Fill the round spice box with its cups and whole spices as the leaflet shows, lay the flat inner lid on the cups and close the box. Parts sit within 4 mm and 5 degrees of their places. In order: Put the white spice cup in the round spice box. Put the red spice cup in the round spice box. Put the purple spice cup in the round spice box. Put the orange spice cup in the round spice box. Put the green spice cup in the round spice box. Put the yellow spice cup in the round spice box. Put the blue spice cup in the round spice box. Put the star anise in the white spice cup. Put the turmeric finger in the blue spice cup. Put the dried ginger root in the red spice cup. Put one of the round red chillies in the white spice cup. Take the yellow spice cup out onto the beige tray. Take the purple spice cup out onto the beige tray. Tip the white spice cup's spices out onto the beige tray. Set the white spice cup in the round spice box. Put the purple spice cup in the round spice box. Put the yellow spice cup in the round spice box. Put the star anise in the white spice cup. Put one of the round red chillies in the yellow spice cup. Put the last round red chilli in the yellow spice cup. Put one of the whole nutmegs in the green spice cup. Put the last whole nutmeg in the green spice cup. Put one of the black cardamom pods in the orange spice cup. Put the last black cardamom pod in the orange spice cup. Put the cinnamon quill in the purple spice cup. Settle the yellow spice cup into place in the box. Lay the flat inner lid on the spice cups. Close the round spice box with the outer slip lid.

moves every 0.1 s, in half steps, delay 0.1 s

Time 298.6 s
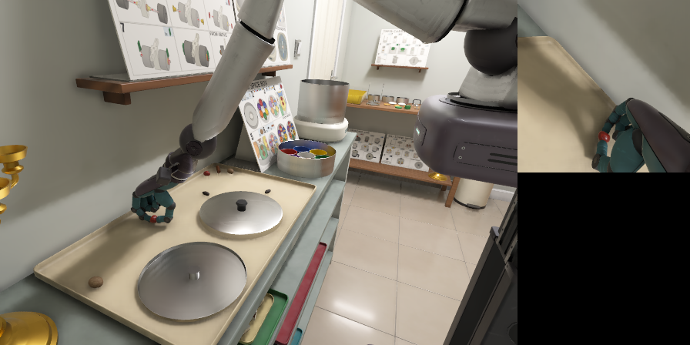C524 R443596397500600500402500520004t518531606i518556608m507543569r490540561l479539555e514468384

R503470501
R501480502m500501498
hold
Rm500501498r500501499l500501499
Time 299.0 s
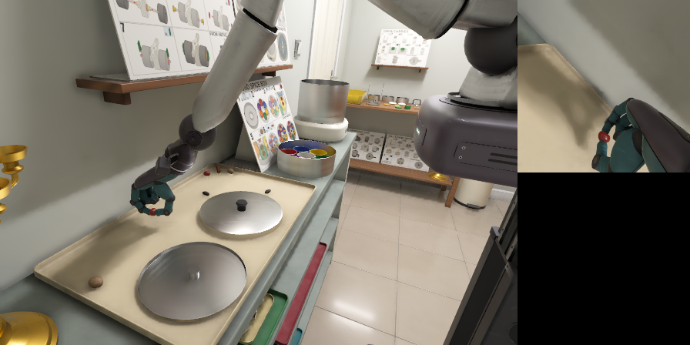C524 R443591397500600500402500520004t518531606i519556608m507544566r490541558l479540553e515464384

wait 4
R503496501
hold
hold
hold
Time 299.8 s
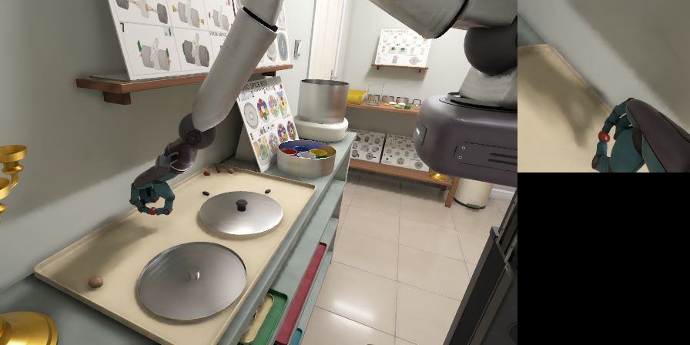C524 R443591397500600500402500520005t518531606i519556608m507544564r490541558l478541552e515464384

R524494518500502500500
R548490537500506500500
R580486562500508500500
R601484579498510501500
R613482587498512501500
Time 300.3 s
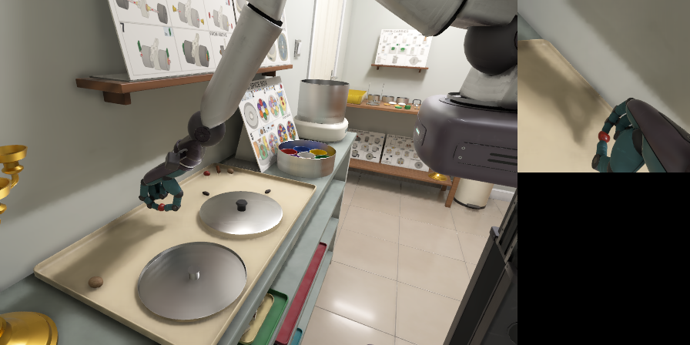C524 R449590401500600501402500522005t518531606i519556608m507544564r490542558l478541552e517460387

R616482589500512500500
R618484588500512500500
R616484589500512500500
R617482591500514500500
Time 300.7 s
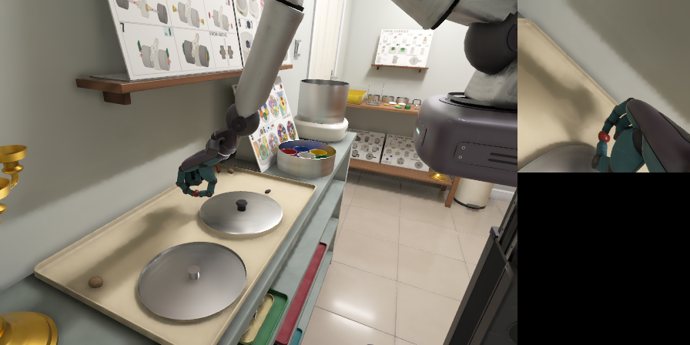C524 R467587416500600500404500528005t518531606i519556608m507544564r490542558l478541552e523453399

R617482591500514500500e549470572
R619482590500514500500e552474573
R619482590499512498500e560472576
R616482589499512498500
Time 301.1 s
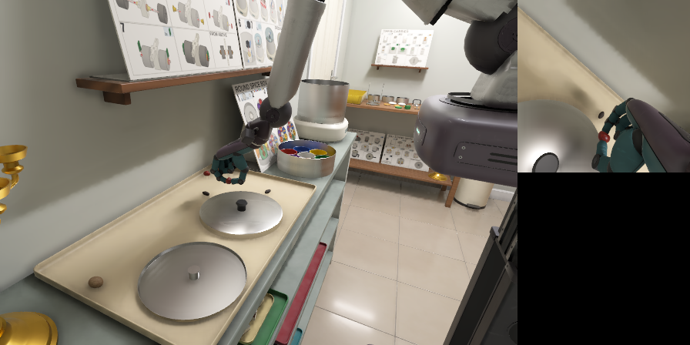C524 R486585430500600501407499536005t518531606i519556608m507544564r490541558l478541552e531448411

R616482589499512498500i501495496r499501499
R616482589500512500500
R618482588500512500500
R618482588500512500500
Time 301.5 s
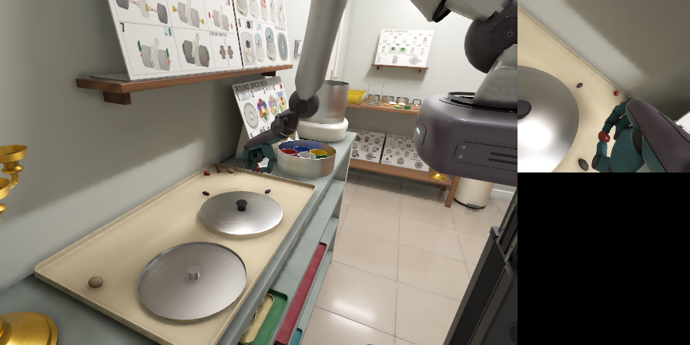C524 R505582445500600500409500542005t518531606i519556608m507544564r490542557l478541552e542444423

R618484588500514500500
R616484589500514500500
R616482589500514500500
R616482589500512500500
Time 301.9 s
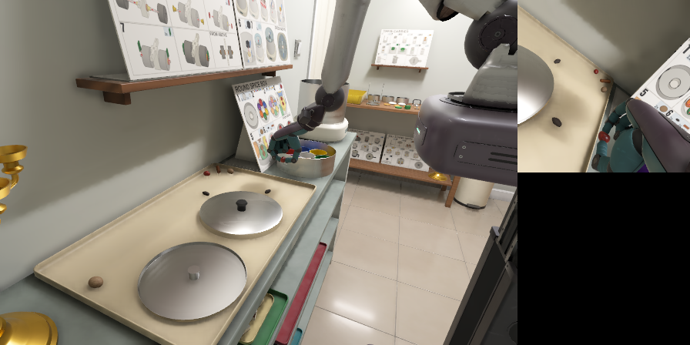C524 R524579459500600500413500549005t518531606i519556608m507544564r490542557l478541552e556441434

R616482589500512500500e599492542
R610484595500512500500e595496538
R601488599500512500500e587502535
R584494604500512500500
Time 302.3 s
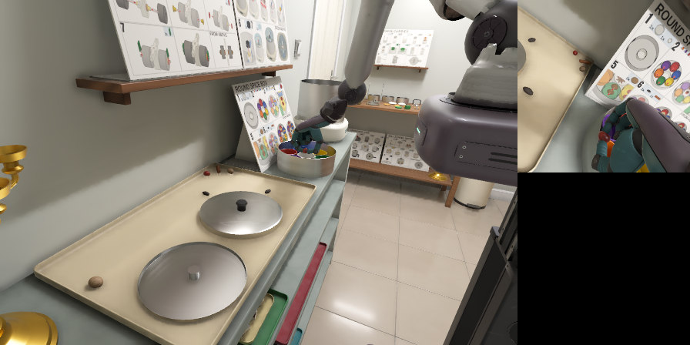C524 R543576474500600500416500554005t518531606i519556607m507544564r490542557l478541552e573440442

R568502608500512500500
R550506612500512500500
R538510610500512500500
R527508600500510500500
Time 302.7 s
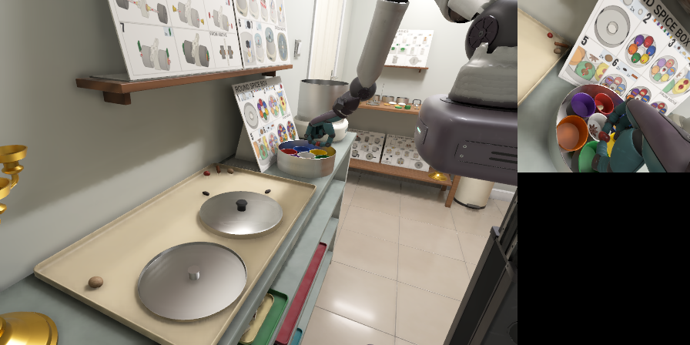C524 R555576492500600500420500560005t518531606i519556607m507544564r490542557l478541552e584443447

R522508580502508499500
R515504551
hold
hold
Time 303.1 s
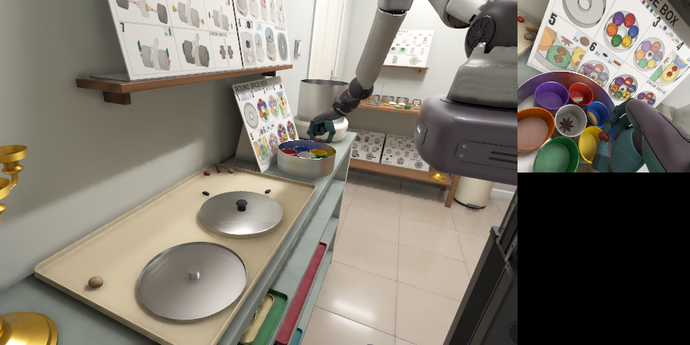C524 R559578506500600500423500564005t518531606i519556607m507544564r490542557l478541552e586448451

hold
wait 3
R500498496
hold
R498498496
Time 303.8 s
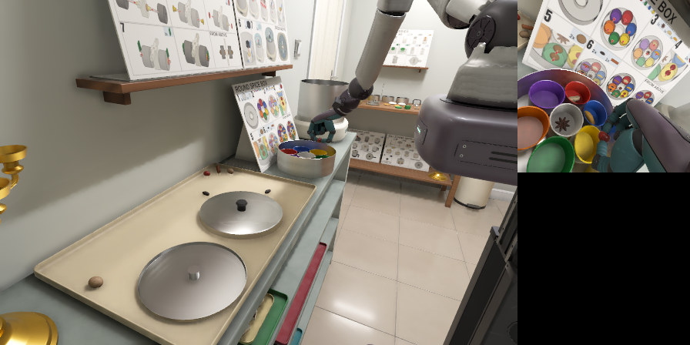C524 R559578507500600500423500564005t518531606i519556607m507544564r490542557l478541552e586449451

hold
hold
R499514498
R497528499
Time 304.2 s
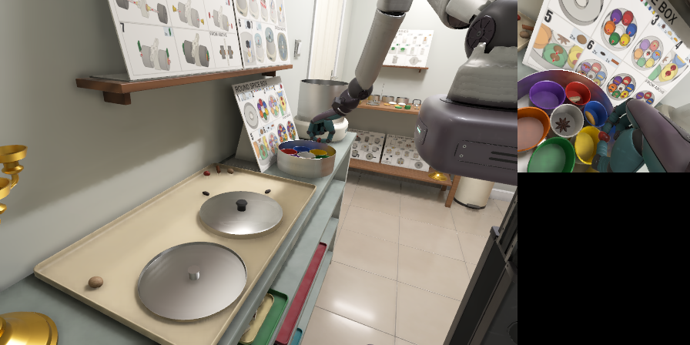C524 R559578507500600500423500564005t518531606i519556607m507544564r490542557l478541552e586449451

R496538500
R497538499
R499532498
R501526497t499500500i501495497
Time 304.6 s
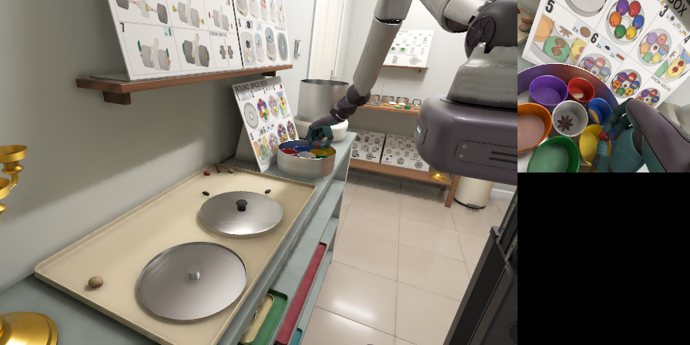C524 R558584508500600500423500564005t518531606i519556607m507544564r490542557l478541552e586453454

R501516497
hold
hold
hold
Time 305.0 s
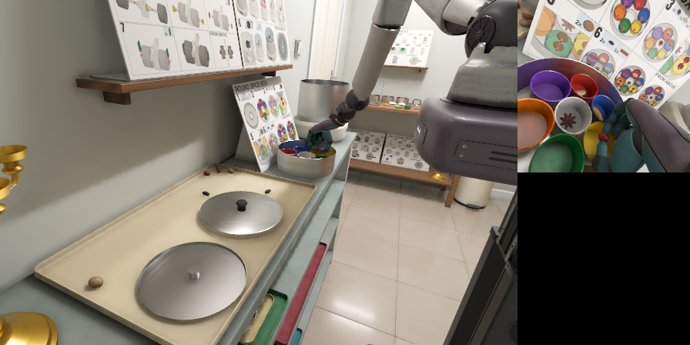C524 R558587508500600500423500564005t517530606i519556607m507544564r490542557l478541552e586456455

Ri501496498
Ri500499499
Rt500499500i500501500
Rt500496500i500503500
Rt499494500i499505500
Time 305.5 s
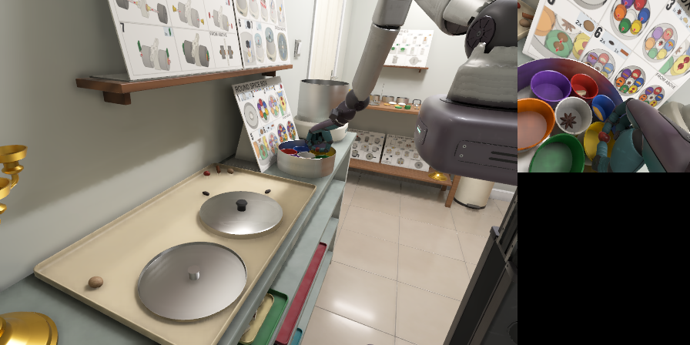C524 R558587507500600500423500564006t517530606i519557608m507544564r490542557l478541552e586456455

Rt500494501i499510500m500499504r500499504l500499503
Rt500499500i499508500m500499507
Rt501503500m499499507
R499494498498500501500m499500506r501498504l500500502
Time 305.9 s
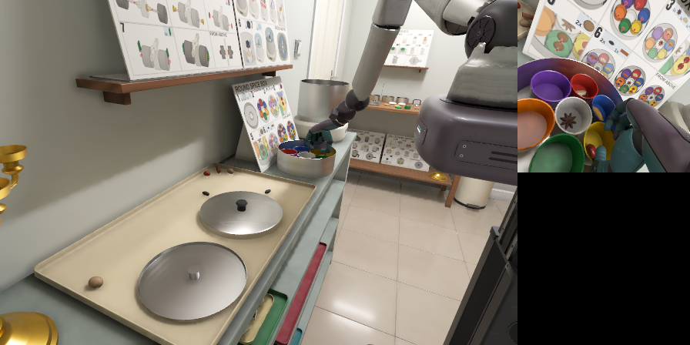C524 R558587507500600500423500564016t517524607i518565608m507543568r490541560l478540554e586456455

R498478496
R493456494497504503500r500499503l501500502
R476436487493512508500m500500501r500500502
R459424479486520513500l501499503
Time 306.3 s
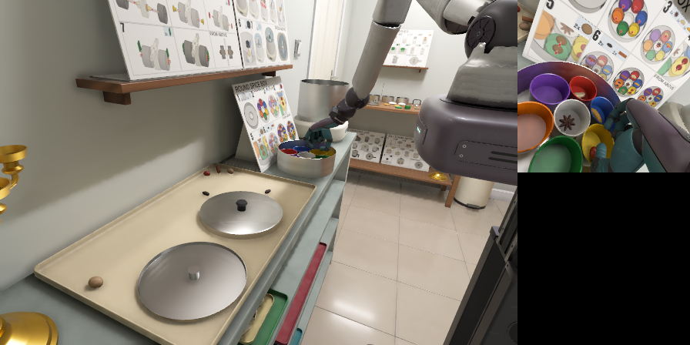C524 R558584507500600499423500564013t518527606i518567608m506543573r490539564l478540556e586454454

R453426475484522514500r500500502
R461436478486518513500r500501501
R476458482491512509500
R490476492
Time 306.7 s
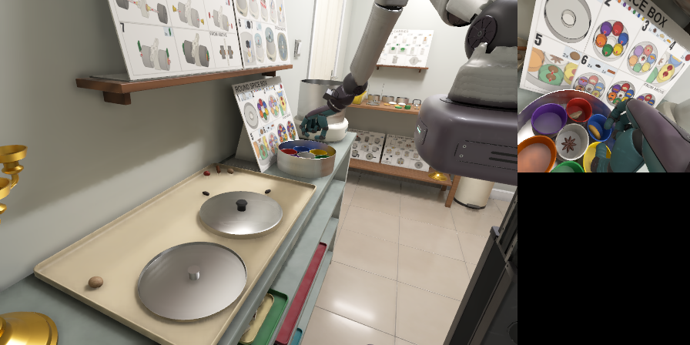C524 R551573504492599493431500572013t518527606i518567608m506543574r490540566l479539559e584445449

hold
hold
hold
hold
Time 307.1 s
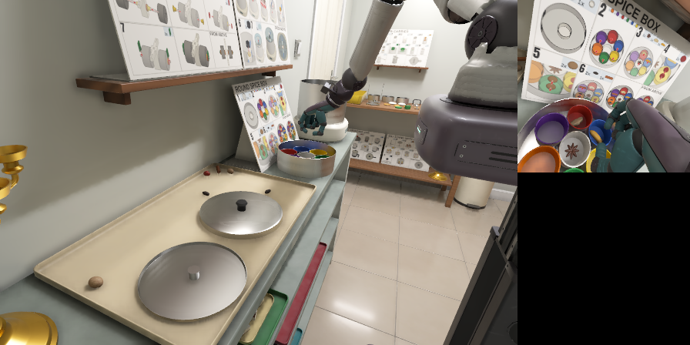C524 R549570503490599491433500574013t518527606i518567608m506543574r490540566l479539559e583443447

Rt500497504i499504506
Rt500487514i497515515
Rt499473518i497529517
Rt499467513i499533509
Rt499474504i501522501
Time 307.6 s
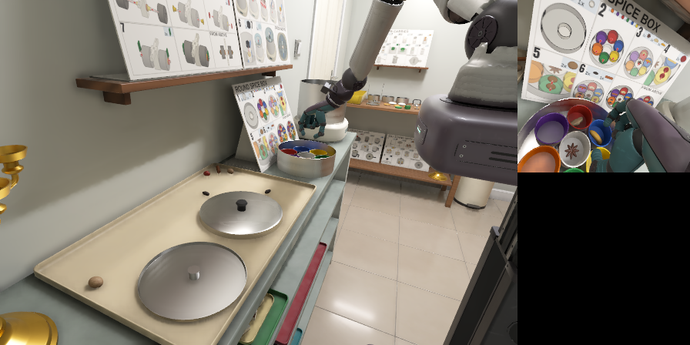C524 R549570503490599491433500574033t518515620i514583623m506543574r490540566l479539559e583443447

Rt498486499i501510498
Rt498494498
hold
R497498495499502503500t500506501i500494502
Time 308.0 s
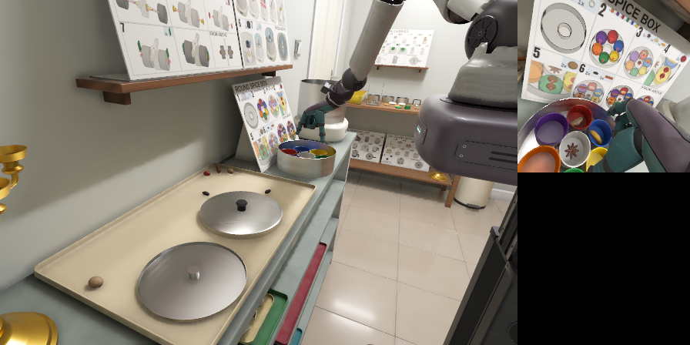C524 R549570503490599491433500574071t515489623i515606624m506543574r490540566l479539559e583443447

R481500478497508503500t500515502i500488502
R458502458494516507500
R431504433493526510500i500488500
R412504415491532513500i500490500
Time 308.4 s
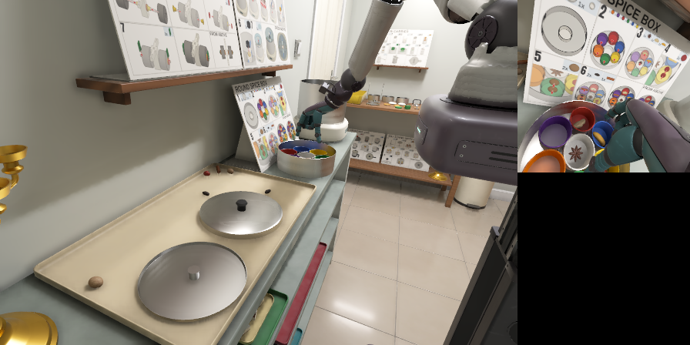C524 R546570501488599490436500576055t515499625i515595626m506543574r490540566l479539559e583442447

R402506402490536516500i500489500
R400506399490538516500t500501498i500489500
R402508398492540515500t500506499i500490500
R403508400494540516500t500509500i500489500
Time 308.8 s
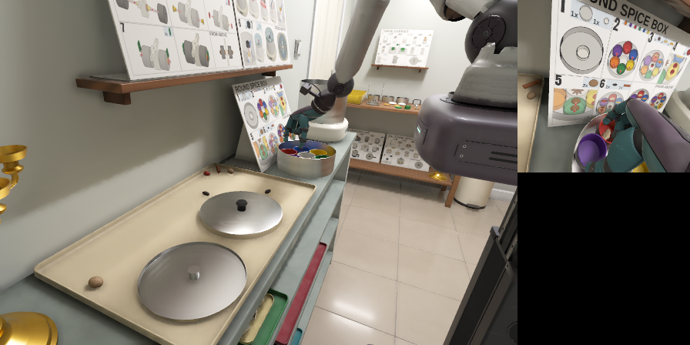C524 R530572487478597487451500587044t515504625i515582626m506543574r490540566l479539559e570440441

R400510403494538516500t500510500i500489500
R395512407495538518500t500510500i500494500
R388516420495538518500t500509500i500495500e381528401
R379518435497538517500t500510500
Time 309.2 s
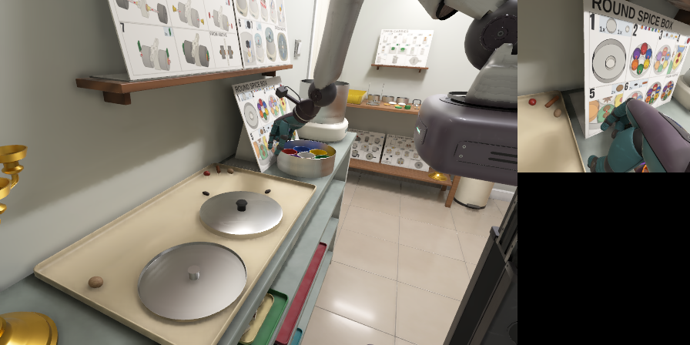C524 R513573471466594490471500596027t515515625i515570626m506543574r490540566l479539559e549441429

R371522454497536517500t500503499i500493499
R367526469499536518500t501515496i502483495m500500498r500500498l500500499
R366530487499534518500t500504499i500496499m500501500r499500500l500500501
R369532497500532515500t501514497i501491497m500500498r500500498l500500499
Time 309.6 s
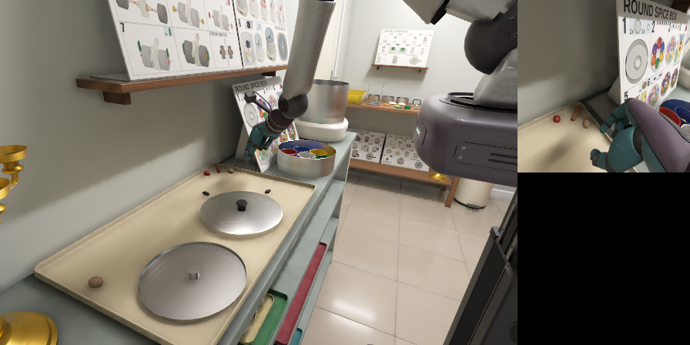C524 R492577463456590496491500600014t515524624i516562625m506543573r490540566l479539559e531448413

R384528503500528513500t499497502i498511503m500500502r500500501l500500501
R407522504501522511500
R442512503502514508500
Ri500503500
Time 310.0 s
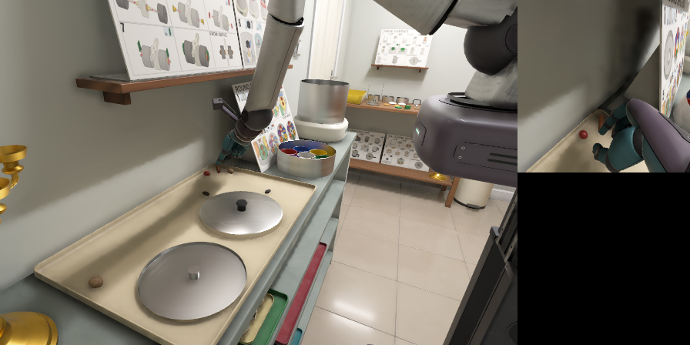C524 R472582463449586504508500600010t515529624i515564625m506543574r490540565l478539559e519461398

R492500502
hold
hold
hold
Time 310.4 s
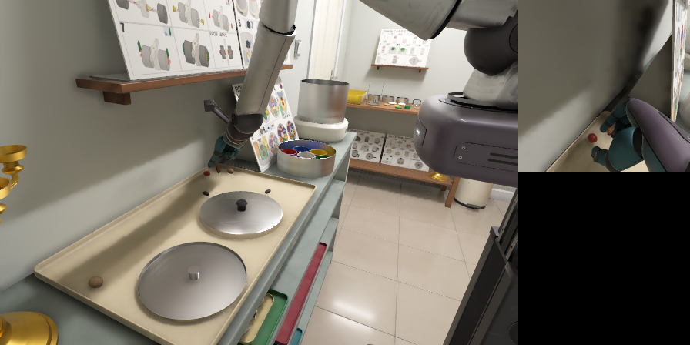C524 R468582464448585506511500599014t515526625i515567625m506543575r490540566l478539560e517464394

hold
hold
R505500502
hold
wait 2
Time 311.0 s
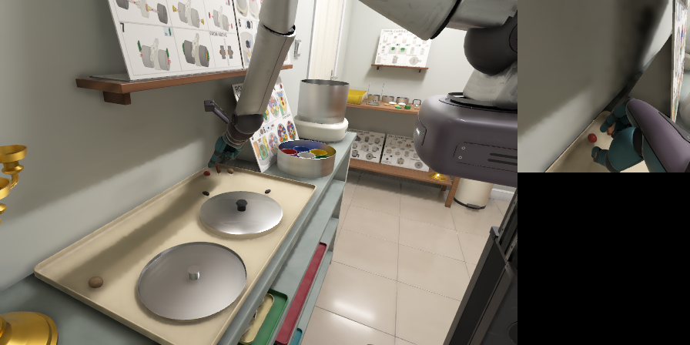C524 R468582464448585506511499599014t515526625i515567625m506543575r490540566l478539560e517464395

R492510510
R480524518
R470536525
R470542525
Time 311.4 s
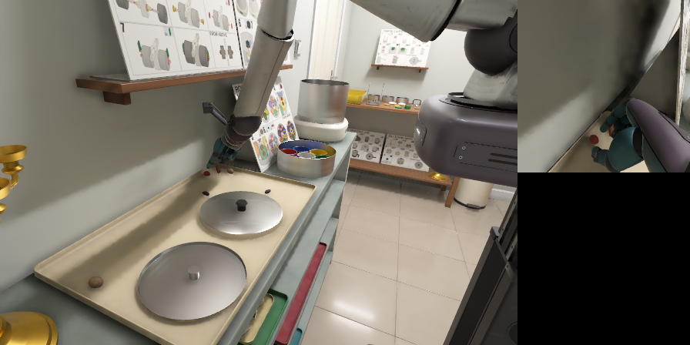C524 R466585465448585506511500599014t515526625i515567625m506543575r490540566l478539560e516466395

R478540519
R489536510
R498528505
R501524502
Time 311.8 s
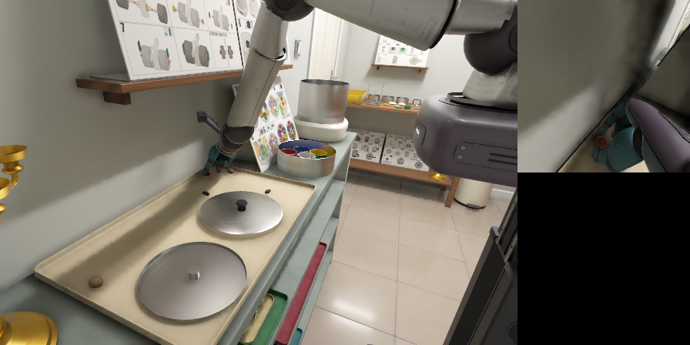C524 R462591468448585506511500599014t515526625i515567625m506543575r490540566l478539560e514475395

R503516501
hold
R504504500498500501500
hold
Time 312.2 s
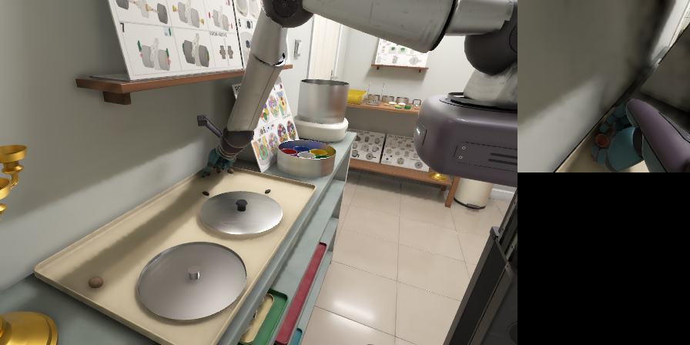C524 R462593468447585506511500599014t516527624i515567625m506543575r490540566l478539560e514478396

Rt499499500
hold
hold
R504500500t499505500i500496500
R506500499
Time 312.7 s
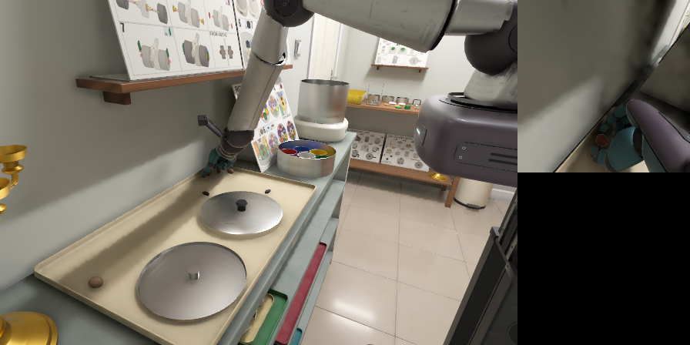C524 R462594468447585505510500599014t516526624i516567625m506543575r490540566l478539560e514478397

Ri500496500
hold
Rt499505499i500496499m500500499r500500499l500500499
Rt499506498i500494498m500500497r500500497l501500497
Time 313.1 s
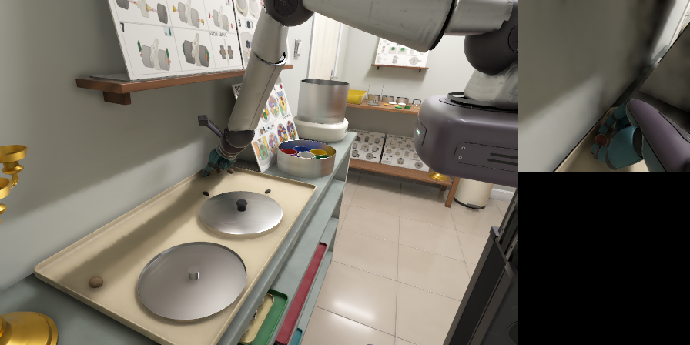C524 R462594468447585505511500599008t516530625i516563625m506543575r490540566l478539560e514477397

hold
Rt499504499m500500497r500500497
R507498497500500496500t499502500i500498500m500500497r500500497l500500498
R516496486499500487500m500500497r500501498
